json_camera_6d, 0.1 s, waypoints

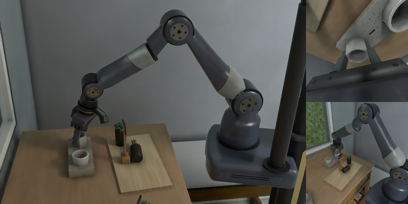R -266 126 1400, -28 81 52, -32 43 -84, 51. Camera 1682, 2 -89 -46
{"arm": {"position": [-0.266, 0.126, 1.400], "rotation": [0.905, 0.404, -0.132, -0.316, 0.433, -0.844], "gripper": 0.051}}

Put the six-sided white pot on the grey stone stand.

{"arm": {"position": [-0.266, 0.131, 1.402], "rotation": [0.912, 0.395, -0.113, -0.294, 0.435, -0.851], "gripper": 0.048}}
